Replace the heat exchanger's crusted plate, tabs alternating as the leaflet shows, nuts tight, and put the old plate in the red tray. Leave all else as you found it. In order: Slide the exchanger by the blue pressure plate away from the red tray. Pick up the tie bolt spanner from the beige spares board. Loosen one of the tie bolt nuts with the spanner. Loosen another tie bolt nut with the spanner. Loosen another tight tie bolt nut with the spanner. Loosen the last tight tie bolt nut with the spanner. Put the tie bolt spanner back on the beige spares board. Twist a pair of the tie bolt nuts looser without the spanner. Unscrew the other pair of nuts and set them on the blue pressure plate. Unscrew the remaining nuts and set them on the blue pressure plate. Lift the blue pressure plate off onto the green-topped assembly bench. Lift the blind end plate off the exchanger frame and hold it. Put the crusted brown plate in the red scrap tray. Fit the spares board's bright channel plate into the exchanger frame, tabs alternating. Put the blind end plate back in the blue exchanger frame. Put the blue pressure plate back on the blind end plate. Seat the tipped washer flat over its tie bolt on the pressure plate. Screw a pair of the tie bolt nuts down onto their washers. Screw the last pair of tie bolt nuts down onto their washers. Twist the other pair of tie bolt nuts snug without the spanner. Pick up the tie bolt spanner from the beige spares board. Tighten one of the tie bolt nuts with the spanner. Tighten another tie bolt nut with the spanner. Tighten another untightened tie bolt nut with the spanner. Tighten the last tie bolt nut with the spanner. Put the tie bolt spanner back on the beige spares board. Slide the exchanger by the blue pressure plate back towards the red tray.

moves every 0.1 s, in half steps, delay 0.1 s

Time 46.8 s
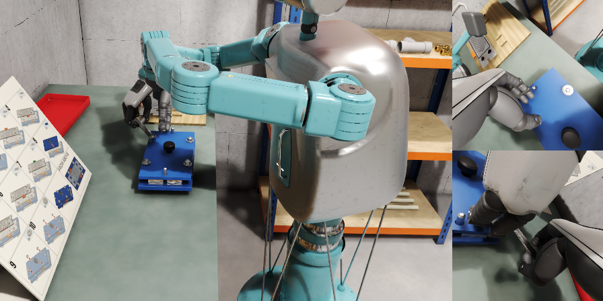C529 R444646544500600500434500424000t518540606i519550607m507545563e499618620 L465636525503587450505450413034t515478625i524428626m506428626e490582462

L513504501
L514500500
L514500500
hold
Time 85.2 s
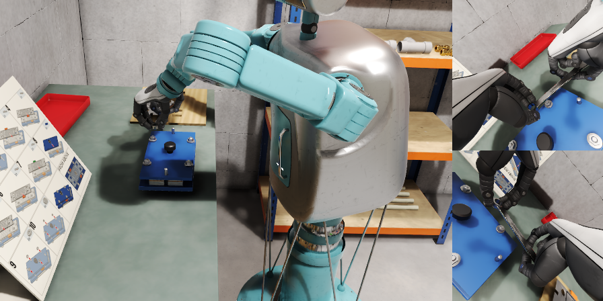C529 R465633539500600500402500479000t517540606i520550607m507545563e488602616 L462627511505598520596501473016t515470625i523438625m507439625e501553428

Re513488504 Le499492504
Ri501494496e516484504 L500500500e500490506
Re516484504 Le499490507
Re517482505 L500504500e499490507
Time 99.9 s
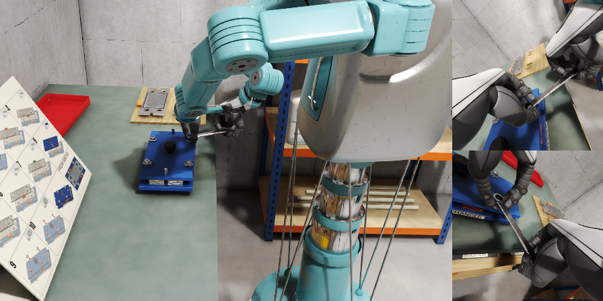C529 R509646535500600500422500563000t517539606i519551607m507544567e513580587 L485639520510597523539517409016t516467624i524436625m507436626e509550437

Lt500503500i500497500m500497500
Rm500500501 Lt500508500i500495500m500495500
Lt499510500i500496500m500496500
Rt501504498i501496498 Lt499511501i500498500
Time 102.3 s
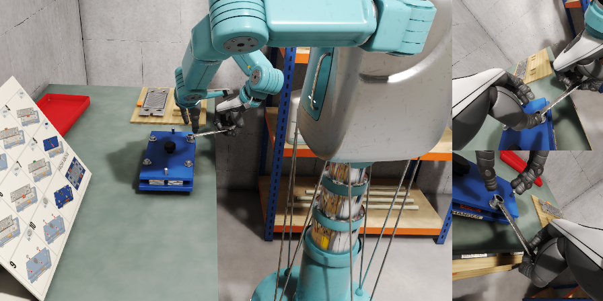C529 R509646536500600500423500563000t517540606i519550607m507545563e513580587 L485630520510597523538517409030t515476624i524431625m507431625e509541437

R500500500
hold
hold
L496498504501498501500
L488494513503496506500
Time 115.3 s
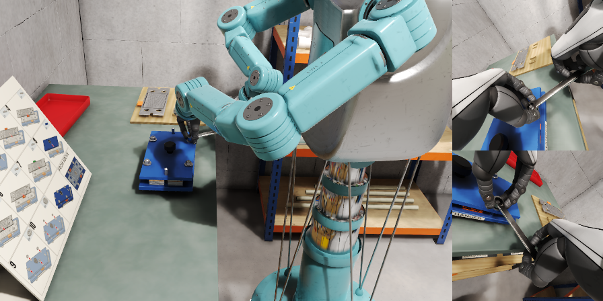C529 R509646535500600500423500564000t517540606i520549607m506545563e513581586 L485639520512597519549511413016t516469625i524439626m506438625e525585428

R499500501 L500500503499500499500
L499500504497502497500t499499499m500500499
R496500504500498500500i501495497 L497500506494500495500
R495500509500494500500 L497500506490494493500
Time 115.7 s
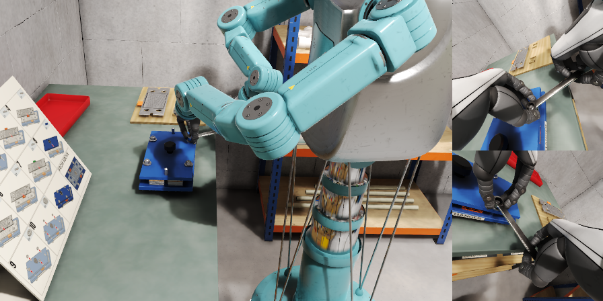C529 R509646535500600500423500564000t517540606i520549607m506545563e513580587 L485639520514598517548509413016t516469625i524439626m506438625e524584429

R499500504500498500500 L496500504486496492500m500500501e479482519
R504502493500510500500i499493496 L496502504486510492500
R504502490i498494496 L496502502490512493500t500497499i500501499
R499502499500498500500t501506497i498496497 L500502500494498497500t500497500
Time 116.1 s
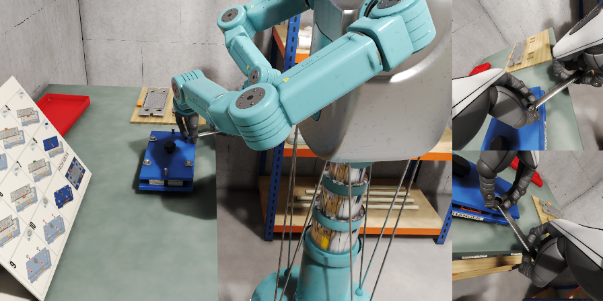C529 R509646535500600500425500566000t517540606i521549607m506545563e513582586 L484639521520598508547498412016t515470624i524439626m506438625e520581434

L503502497500492500500
R501502499500500500500 L503504497504500504500
R504502496t502507496i501494496 L501504496507504504500
L501504496506502503500
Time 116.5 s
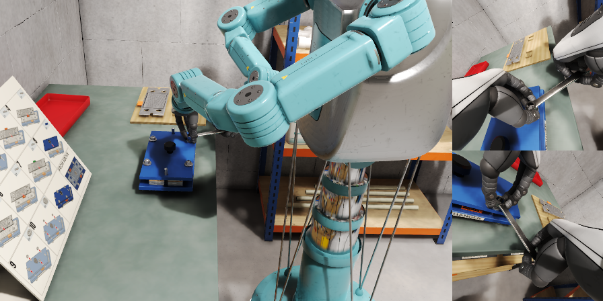C529 R509647535500600500424500565000t517540606i519550607m506545563e513582586 L484639521518598509548499412015t515469625i524439625m506438625e521582432

R499500501500498500500 L501504499504498501500
hold
Li500501500
Lt500499499
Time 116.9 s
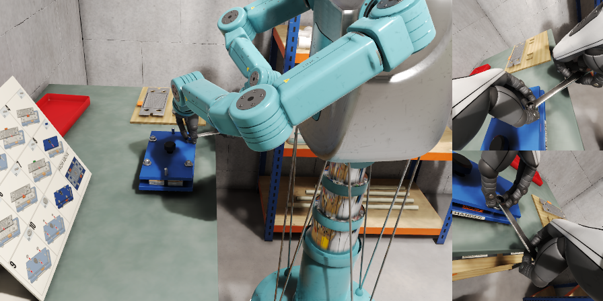C529 R509647535500600500423500564000t517540606i520550607m506545563e513581586 L484640521517598512548502412015t515469625i524439625m506438625e521582431

hold
Lt500499500
Li500501500
Lt500500501i500499500
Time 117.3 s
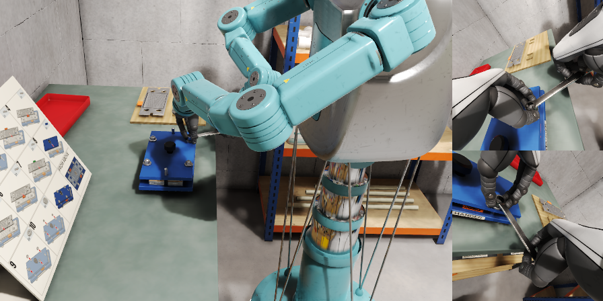C529 R509647535500600500423500564000t517540606i520550607m506545563e513581586 L484640521517598512548502412016t515469624i524439625m506438625e521582431

Lt500501500i500498500m500498500
Lt500502500i500497500m500497500
Lt500503500i500497500m500496500
Lt500504500i500496500m500494501
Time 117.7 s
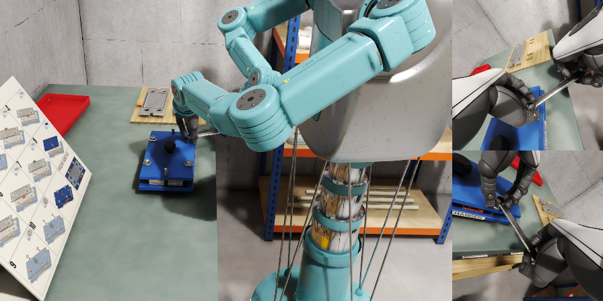C529 R509647535500600500423500564000t517540606i520550607m506545563e513581586 L484640521517598512548502412018t515470625i524437625m506437624e521582431

Lt500505500m500494501
Lm500494501
Lt500503500m500495501
hold
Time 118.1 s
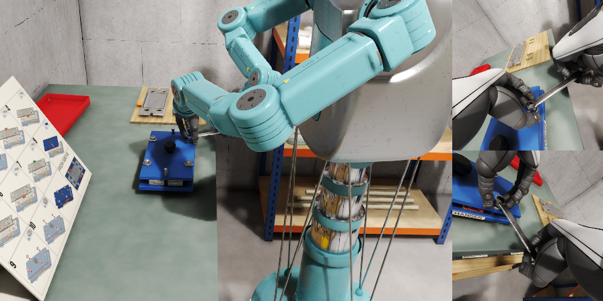C529 R509647535500600500423500564000t517540606i520550607m506545563e513581586 L484640520517598512548502412027t515475625i524433625m506433625e521582431

R500496500
R500492500 L500500500t501500500m500497501
R500490497500502500500 L500490500t500499500
R501492496500504500500 L500480500
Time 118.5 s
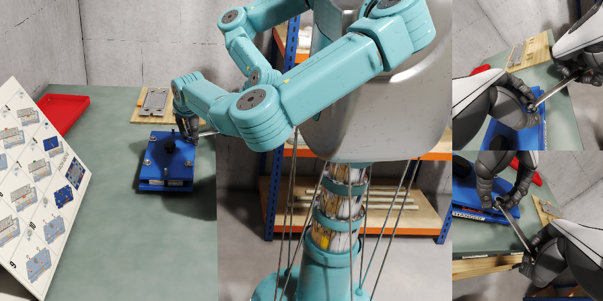C529 R509646535500600500424500565000t517540606i520550607m506545563e513581586 L485639520517598512548502412028t515475625i524433625m506430625e521582431

R501494493500508500500 L500472500m500501500
R503498494500508500500e498500487 L500472500m500503500
R499500501500498500500 L500480500t500499500
R493502510500488500500
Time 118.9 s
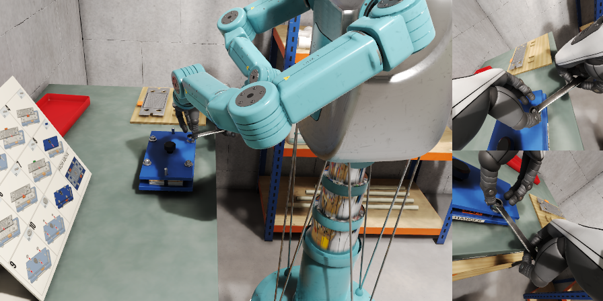C529 R509645534500600500426500567000t517540606i520550607m506545563e513581585 L484634520517598512548502412027t515474625i524433625m506432625e521580430

R497504506500494500500
R504504496500506500500
R503504494500506500500 L500500500
R499504501500498500500
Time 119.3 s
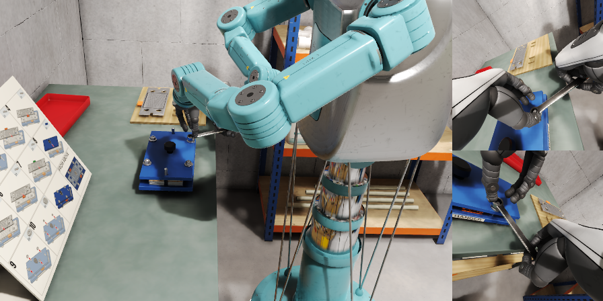C529 R509646534500600500425500566000t517540606i520550607m506545563e513581585 L485634520517598512548502412026t515474625i524433625m506432625e521580430

R497502506500494500500
R499500504
hold
hold
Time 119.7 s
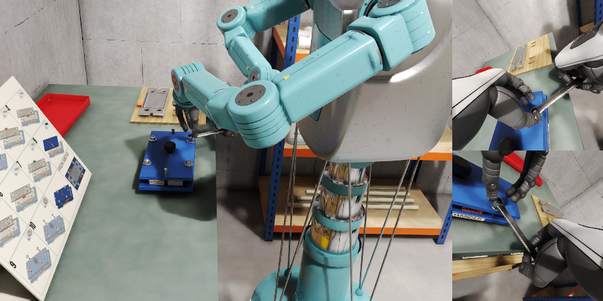C529 R508646535500600500424500564000t517540606i520550607m506545563e513581586 L484634520517598512548502412026t515474625i524433625m506432625e520580430

hold
R500498500 L511498494497500500500
R499496501 L521498487496500499500
L517502488
R500498500 L507508496
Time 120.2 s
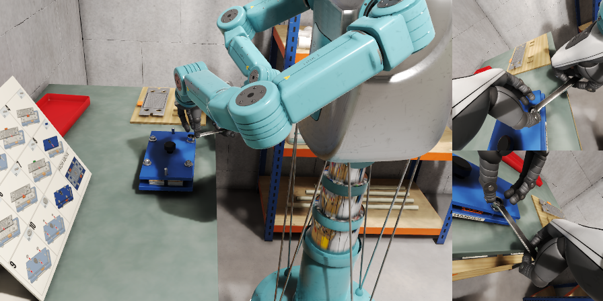C529 R508646535500600500424500564000t517540606i520550607m506545563e513580586 L487634519518598510548500412026t515474625i524433625m506432625e521580428

L503508500
L500506500
L499504501
L497504506
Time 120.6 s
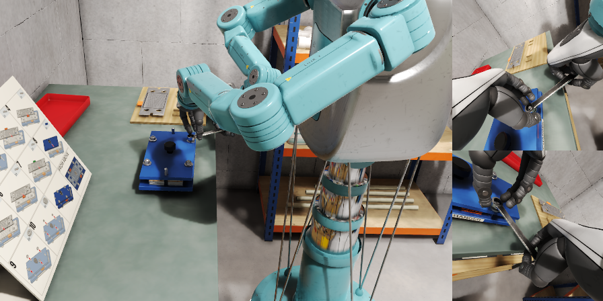C529 R508645535500600500424500565000t517540606i520550607m506545563e513580586 L487635519518598510548500412026t515474625i524433625m506433625e521580428

R499500504500496500500 L496504504
R497500506500494500500 L497504503
R501502499500502500500 L499504501m500497501
R505502491500512500500 L501506501
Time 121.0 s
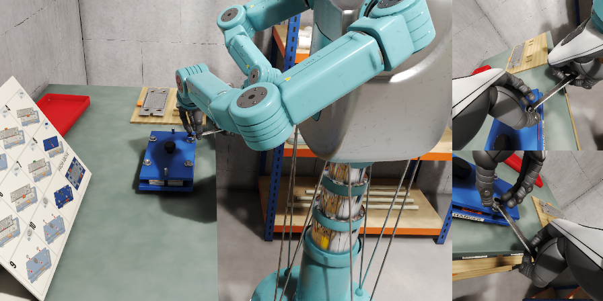C529 R508646535500600500422500563000t517540606i520550607m506545563e513580587 L487635519518598510548500412025t515474625i524433625m506435624e521580429

R503502494500506500500t501503498i500498498m500501498
R496502504500494500500t501501499i500500499m500500501 L501508499m500495502
R496504507m500499502 L500510497
R499504501500500500500m500499504
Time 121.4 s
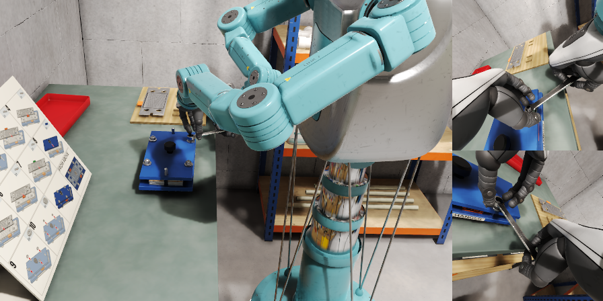C529 R508646535500600500423500564000t517540606i519551607m506545563e513581587 L487635520517598510548501412025t515474625i524433625m506435624e521581429

Rt501504498i501496498m500499504 L501510496m501494503
Rt501507496i501494496m500500501
Rm500500499
Rt501507497i501494497m500501497 Lm500494504
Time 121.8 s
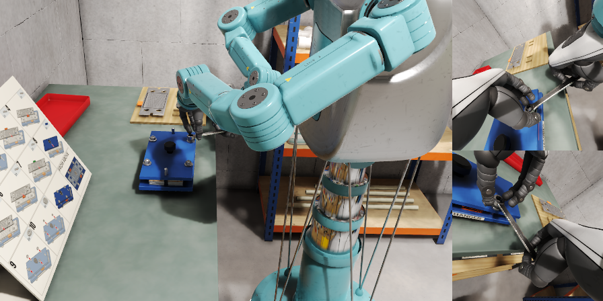C529 R508647535500600500424500565000t517540606i519550607m506544566e513581586 L487635519517598511548501412025t515474625i524433625m507434624e521581429

Lm500493504
R500498500 L501506499t500501500i500498500m500491504
R501494499m500500499 L503500497
R500492497 L494492500504500501500m499500499
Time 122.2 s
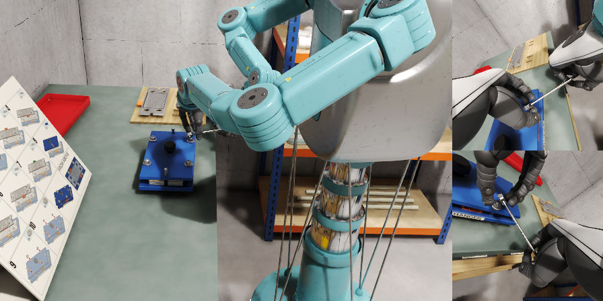C529 R508646535500600500424500565000t517540606i519550607m506545564e513581586 L487636519518598510548500412030t515474625i524432625m507426628e521581429

L483496503513500507500m499504498
L480512506514500508500m500505498
L489522503t500501500
L499522501m500502499
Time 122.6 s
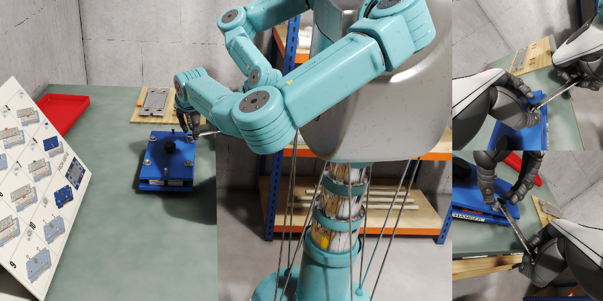C529 R508646535500600500424500565000t517540606i519550607m506545563e513581586 L484636520514598517548508413029t515475625i524431625m506430626e523583428

hold
hold
hold
Lt500494500i500505500m500505500
hold
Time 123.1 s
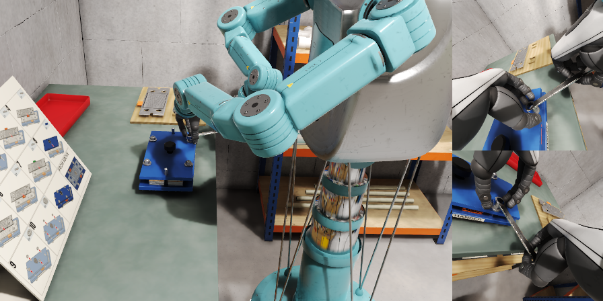C529 R508646535500600500424500565000t517540606i519550607m506545563e513581586 L484638520514598517548509413029t515475625i524431625m506431625e523584429

Lt500494500i500505500m500505500
Lt500496499m500502499
Lt501492498i499504499m500503499
Lt500499500i500501500m500502500
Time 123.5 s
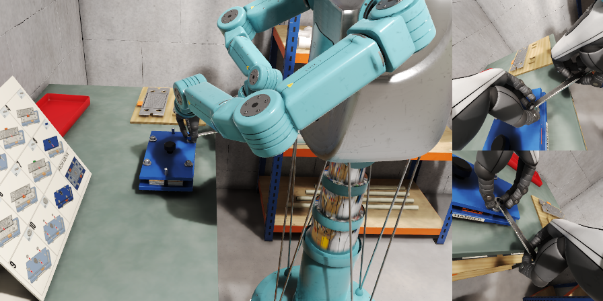C529 R508646535500600500424500565000t517540606i519550607m506545563e513581586 L484638520514598517548509413017t515468624i524437625m506436625e523584429

Lt500501500m501500500
Lt500497499i500502499m500502499
Lt500493498i499504499m500503499
Lt500495498i499503499m500502499
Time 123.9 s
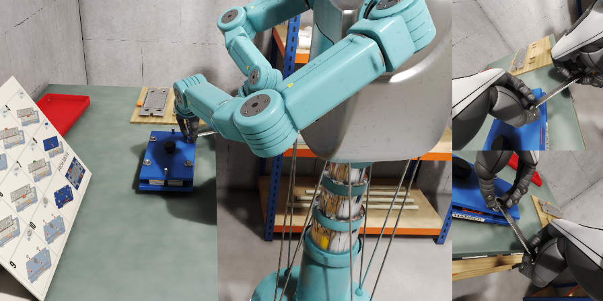C529 R508646535500600500424500565000t517540606i519550607m506545563e513581586 L484638520514598517548509413015t515468624i524438625m507437625e523584428

Lt500495498m500502499
Lt500496499
Lt500494499i500503499m500503499
Lt501491498i499505499m500504499
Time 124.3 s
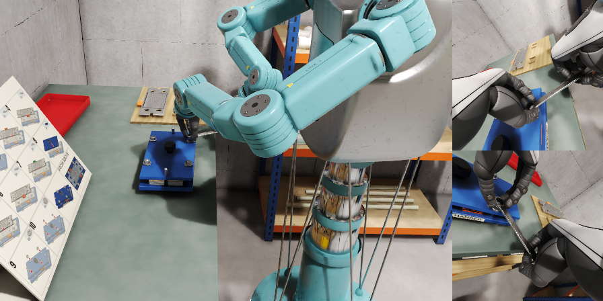C529 R508646535500600500424500565000t517540606i519550607m506545563e513581586 L484638520514598517548509413014t515467624i524438625m507437625e523584428

hold
Lt501493498i499504499
R503498500500502500500 L501500499507502501500t500495499i500503499m499502499
R504496498 L501502499511504502500t500497499i500502499
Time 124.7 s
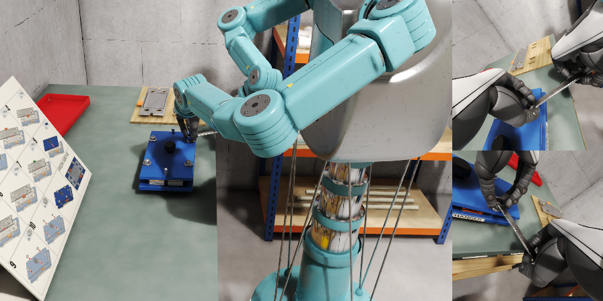C529 R508646535500600500424500565000t517540606i519550607m506545563e513581586 L484638520514597518548509413014t515467624i524439625m507437625e524584428

R503496497500502500500 Lt500498500i500501500m500501500
Lt500499500
L500500500
Lm500501500
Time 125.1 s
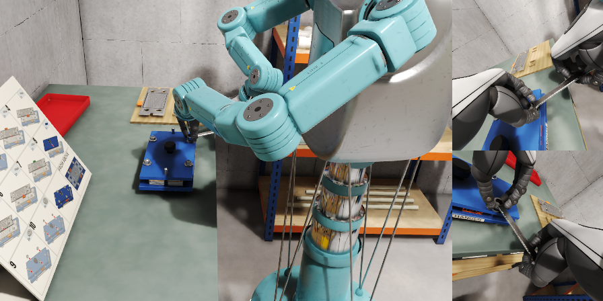C529 R509645534500600500425500566000t517540606i519550607m506545563e513581586 L485638520513597522546514412015t515468624i524438625m507437625e525585427

Li500501500
Lt500499500m500500499
R497500503500498500500 L500500500501498501500
R497500503500496500500 L500500500501496501500i500500499
Lt500500499
Lm500500501
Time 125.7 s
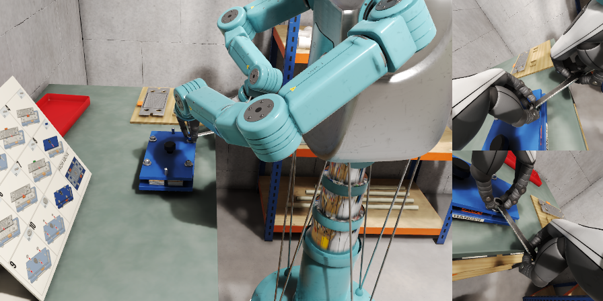C529 R509645535500600500423500564000t517540606i519550607m506545563e513581586 L485638520512597523548514413016t515468625i524438625m507436625e525585427

Ri501494496 Lt500499499
Lt500495499i499503500m500502500
L500500500t501491498i499505499m500505498
L500500500501500501500t501487496i499507498m499507497
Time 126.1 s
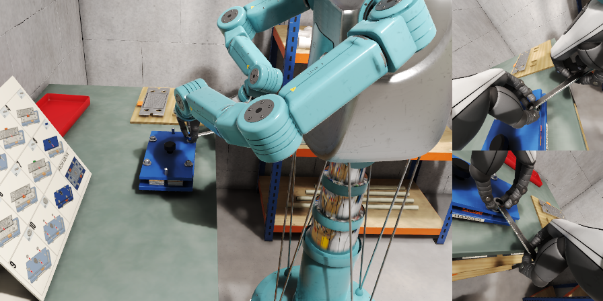C529 R509645535500600500423500564000t517540606i519550607m506545563e513581586 L485638520512597523548514413015t515467624i524438625m507437625e525585427

Lt501489497i499506498m499505498e498496496
R499502501e497494500 L500502500t501492498i499504499m499504499
R499502501500498500500 L500502500501498501500t501494499m500503499
R500502500500500500500 L500502500501500501500t500495499i499503500
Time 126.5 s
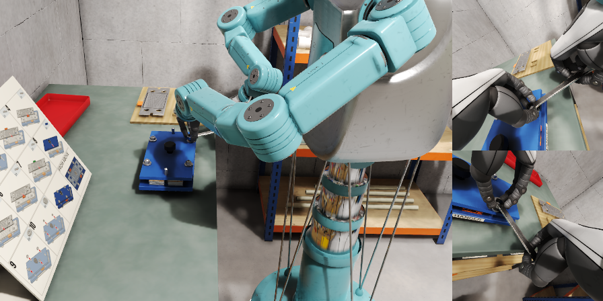C529 R508645535500600500423500564000t517540606i519550607m506545563e512580586 L484638520511597523548515414013t515466624i524439625m506437625e525585426

R503502497500502500500 L499502499500504500500t500496499i500502499m500502499
R501500496500504500500 Lt500498499m500501499
L500504500t500499500i500501500
R500500500 Lm500501500
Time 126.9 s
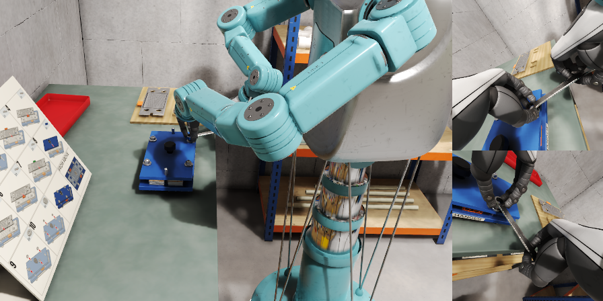C529 R509646534500600500424500565000t517540606i519550607m506545563e513581586 L484638520512596524547516413014t515467624i524439625m506437625e525584426

Lt500497500i499502500m500502500
Lt500496499i499503499
L500502500499500499500t500498499i500502499m500501499
R500498500500498500500 L500502500494498495500t500499500
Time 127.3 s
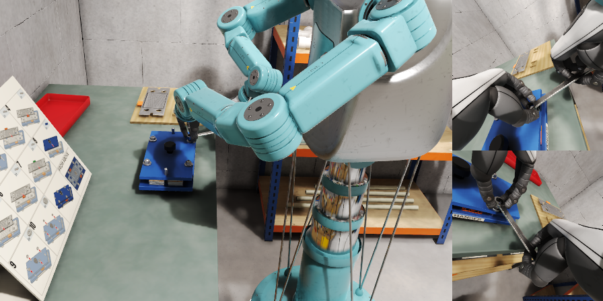C529 R509646534500600500424500565000t517540606i519550607m506545563e513581586 L484639520512596524547516413014t515467624i523438625m506437625e525584427

L500502500493498493500i500501500
Lt500499500m500501500
L503502497501500501500t500498499i499502499
R499498501500498500500 L503502497506498505500t500499499
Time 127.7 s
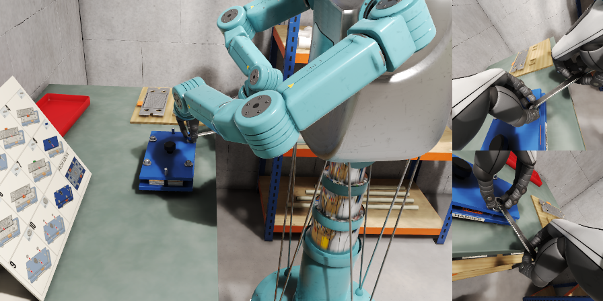C529 R509645535500600500424500565000t517540606i519550607m506545563e513580586 L484639520514597521548511413015t515468624i524438626m506436625e524584427

L501502496509498505500i500502499m500501500
R500500500 L501502496509500505500t500498500
R501500499500502500500 L501502499507502504500t500494499i500504499m500502499
R501500499 Lt501491498i499505499m500504499
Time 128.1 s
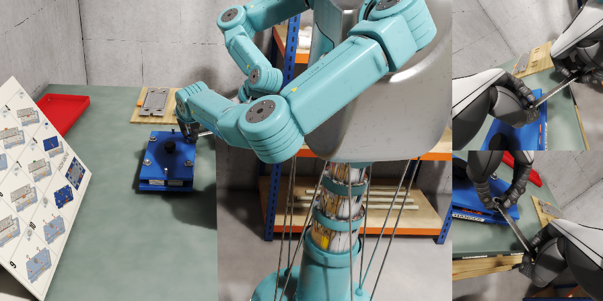C529 R509645535500600500423500564000t517540606i519550607m506545563e513580586 L485639520510596526548518414015t515468624i524438625m506437625e526585425

Lt501493498m500503499
Lt500494498i499504499
Lt500496499i500503499m500501500
Lt500498500i500502500
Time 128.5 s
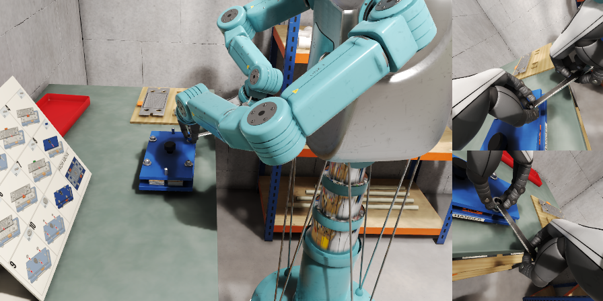C529 R509645535500600500424500565000t517540606i519550607m506545563e513580586 L485639520510596527547519414014t515467624i524438625m506437625e526585425

Lt500499500i500501500m500501500
Lt501500500i500499500m500499500
Rt501503498i500497498m500501498 Lt500501500i500499500
Rt501501499i500499499m500500501 Lt500502500i500498500m500498500
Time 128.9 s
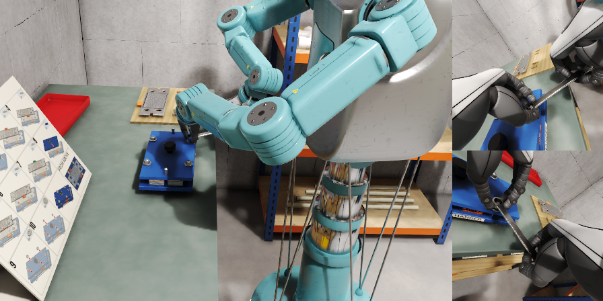C529 R509645535500600500424500565000t517540606i519550607m506545563e513581586 L485639520510596527547519414016t515468624i524438625m506437625e526585425

Rm500499503 Lt500502500i500497500m500497500
Rt501503499i501498499m500499505 Lt500502500
Rt501506497i501495497m500499503 Lt500502500
Rt501508496i501493496m500501500 Lt500502500
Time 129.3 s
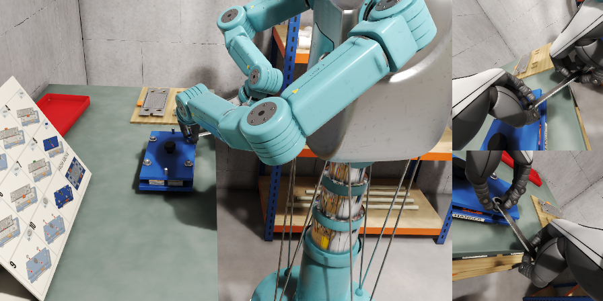C529 R509645535500600500424500565000t517540606i520551608m506544566e513580586 L485639520510596527547519414021t515470624i524435625m506434625e526585425

Rm500501498 Lt500502500
Rm500500497 L500500500499500499500
Rm500500498 L497496503489500495500t500502500
L497492506478500491500t500501500
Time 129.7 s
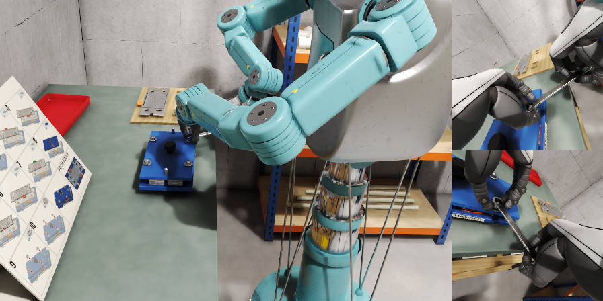C529 R509645535500600500424500565000t517540606i519550607m506545564e513581586 L485639520511596526547518414023t515472624i524434625m506433625e525585426

R499500501 L497492506483500492500
Rm500500499 Li500499500
L500500500499500499500
Lt500501500
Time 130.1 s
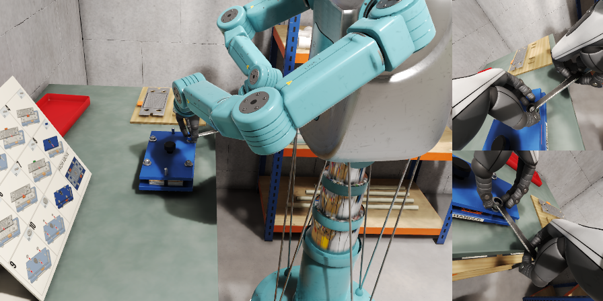C529 R509645535500600500424500565000t517540606i519550607m506545563e513580586 L485638520515597517548507413024t515472624i524434625m506433625e523583429

hold
Lt500499500i500502500m500502500
Lt501494499i499503499m500503499
Lt500498500i500502500m500502500
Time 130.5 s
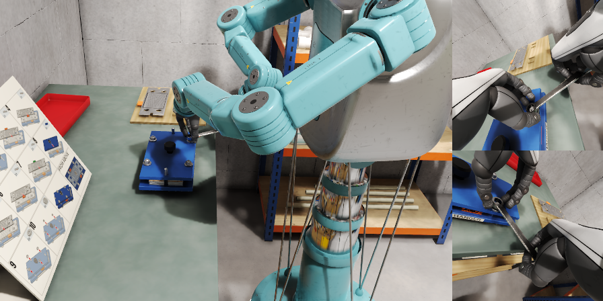C529 R509645535500600500424500565000t517540606i519550607m506545563e513580586 L485638520515597516548507412022t515472624i524435625m506435625e523583429

Lt500497500i500501500m500502500
Lt501491497i499504499m500505498
Lt500501500i500500501m500501500
Lt500494499i500503500m500503499
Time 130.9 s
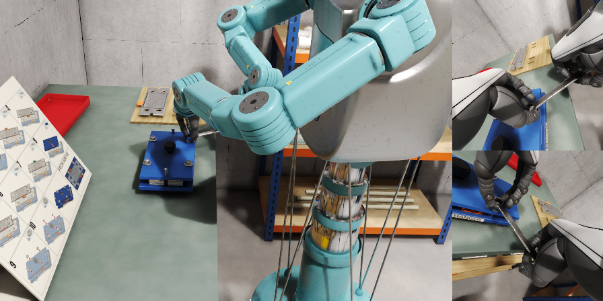C529 R509645535500600500424500565000t517540606i519550607m506545563e513580586 L485638520515597516548507412015t516467623i523438625m506437625e523583429

Lt501488497i499505499m500507498
Lt502482495i499509497m499509497
Lt501487496i499506498m499508497
Lt501490497
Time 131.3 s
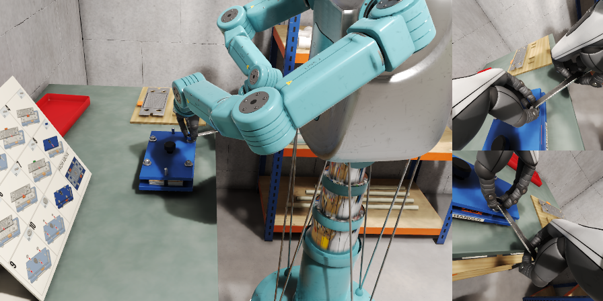C529 R509645535500600500424500565000t517540606i519550607m506545563e513580586 L485638520515597516548507412012t516465623i523440625m506437625e523583429

Lt500493498i500502499m500506498
Lt500495499i500501500m500505499
Lt500497499i500500501m500504499
Lt500498500m500503499
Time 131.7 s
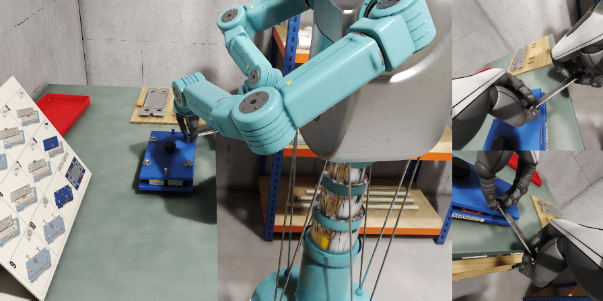C529 R509645535500600500424500565000t517540606i519550607m506545563e513580586 L485638520515597516548507412013t515466624i524439625m506437626e523582429

Lt500499500i500499500
Lt500499500m500502499
R500498500 Lt500500499i500498500
R499490499 L497502497507500496500
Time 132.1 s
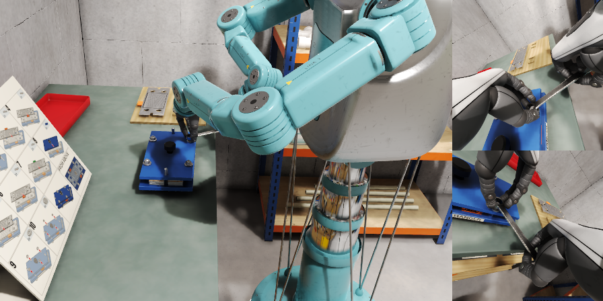C529 R509645535500600500424500565000t517540606i519550607m506545563e513580586 L485638520515597516548507412015t515468624i524438625m506437625e523582429

R499480499 L496502496515500490500
R497478497 L494504495517502485500t500498500i500501500
R499482499 L497504497512502484500t500494499i500503499m500503499
L500502500t500491498i500504499m500505498
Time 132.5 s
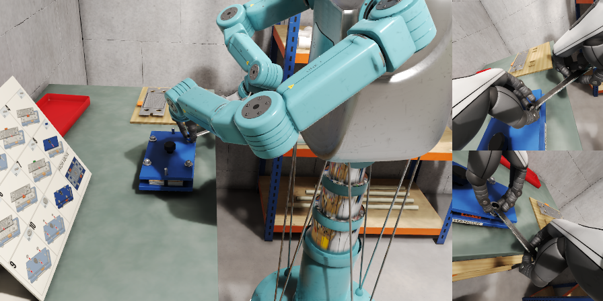C529 R508641534500600500424500565000t517540606i519550607m506545563e512579586 L484638520524594526548511413015t515468624i524438625m506438625e524585429

R503498503 L503500503t500492498m500504498
Lt500494499
L504502501t500496499i500501500m500503499
R501500501
